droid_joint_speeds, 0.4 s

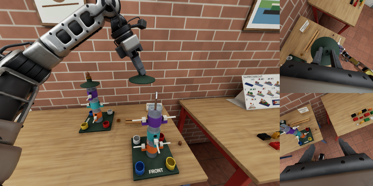R joints 143 74 -87 120 -66 97 33, 342 -267 437, 54 20 -82, 35 -94 0, 79. L joints 116 48 -76 92 -71 94 5, 468 179 420, 32 -34 -88, -73 -69 0, 27. Torso joints 313. Base. Camera 125 36 499, 83 36 -43, 40 -92 0

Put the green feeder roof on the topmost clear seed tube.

[0.00, 0.00, 0.00, 0.00, 0.00, 0.00, 0.00, 0.29, 0.01, -0.03, 0.01, 0.08, 0.01, -0.02, 0.11, 0.91, 0.000, 0.000, 0.000, 0.000]
